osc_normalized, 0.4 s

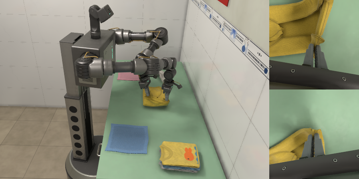R 544 60 889, 0 0 -100, -16 -99 0, 4. L 403 83 892, 29 -5 -96, -16 -99 0, 6. Base. Camera 551 -1371 1838, -14 84 -53, 98 19 3

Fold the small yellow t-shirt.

[0.000, 0.000, 0.000, 0.000, 0.000, 0.000, 0.94, -0.004, 0.006, 0.001, 0.000, 0.000, 0.000, 0.93, 0.000, 0.000, 0.000]
